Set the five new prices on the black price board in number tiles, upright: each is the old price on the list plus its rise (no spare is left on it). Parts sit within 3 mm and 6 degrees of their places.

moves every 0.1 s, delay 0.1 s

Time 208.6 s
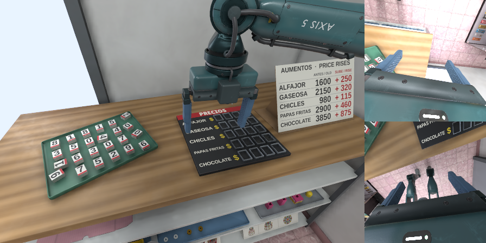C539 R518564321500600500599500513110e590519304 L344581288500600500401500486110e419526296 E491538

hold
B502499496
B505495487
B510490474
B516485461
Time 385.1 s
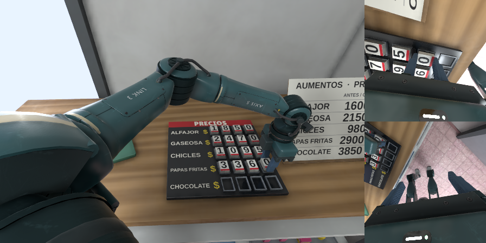C541 R583562275500600500575500434110e617517208 L568622335500600500502500400037e496546335 E540540

L500506500
hold
hold
hold
L499502500499500500510
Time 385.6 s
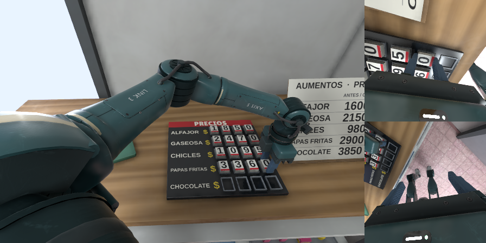C541 R583562275500600501575500434110e617517208 L568623335500600500502500400037e497547335 E540540

L499500500499500500509
hold
L500499501
L500495500
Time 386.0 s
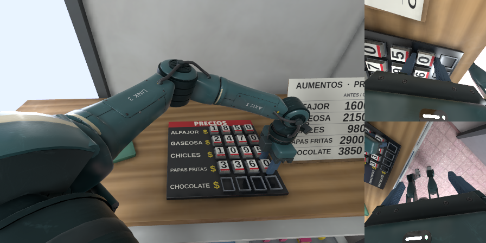C541 R583563275500600500575500434110e617517208 L568623335500600499502499400046e496547335 E540540

L500490500
L500485500
L499484501
L493486502
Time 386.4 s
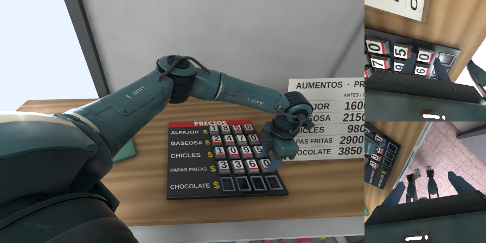C541 R583562275500600500575500434110e617517208 L568618335500600499502499400046e496545336 E540540

L483491503500500500496
L467493507500499500500
L453494511
L444494513500499500500
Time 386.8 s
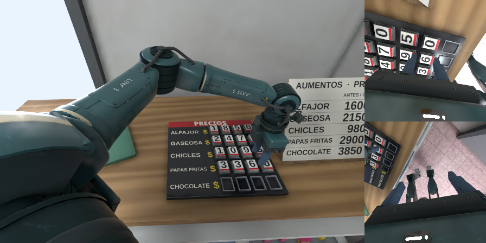C541 R583563275500600500575500434110e617517208 L557614337500600500503500400042e487542340 E540540

L440494513500498500500e442490511
L438495513e440490506
L438496513500499501500
L438498514500499501500
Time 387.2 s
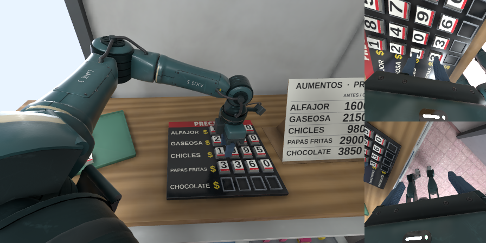C541 R583563275500600501575500434110e617517208 L531612343501600500505500400042e462538345 E540540

L439499514500499501500
L438500514500498501500
L438500514
L439500513500499500500
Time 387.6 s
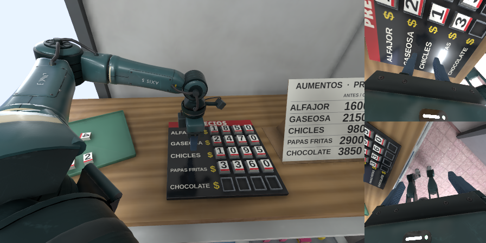C541 R583563275500600500575500434110e617517208 L504611350500600500508500400042e435539342 E540540

L439501513500499500500
L439500514500498501500
L439500514
L439500514500499501500
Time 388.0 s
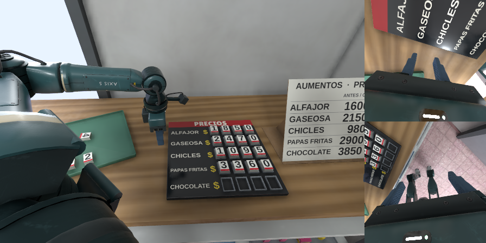C541 R583563275500600500575500434110e617517208 L478611356501600500510500400042e412541330 E540540

L439500513500499501500
L439501513500498501500e473507465
L439502514e477508468
L439503514e482506472
